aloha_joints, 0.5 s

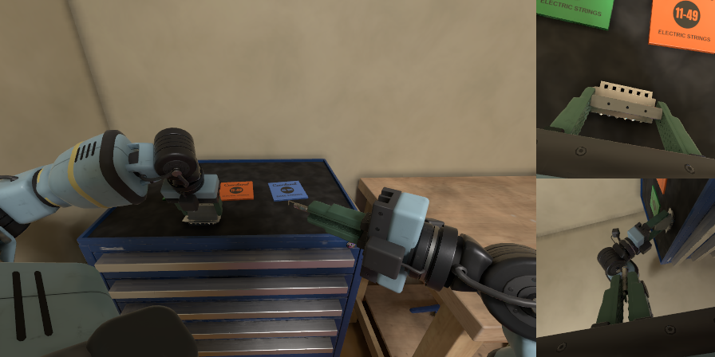R joints 79 -3 -42 101 -98 55 65, 425 195 175, -11 99 -5, 1 -5 -100, 7. L joints -12 85 52 126 -111 95 73, 411 507 35, 32 30 -90, 69 -73 0, 74. Torso joints 399. Camera 183 63 372, 64 61 -46, 69 -72 0
[-0.211, 1.492, 0.903, 2.207, -1.939, 1.661, 1.276, 0.67, 1.378, -0.047, -0.737, 1.771, -1.709, 0.952, 1.135, 0.07, 0.399]

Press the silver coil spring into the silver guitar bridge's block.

[-0.162, 1.521, 0.940, 2.187, -1.879, 1.719, 1.260, 0.58, 1.377, -0.047, -0.737, 1.772, -1.709, 0.952, 1.135, 0.00, 0.399]
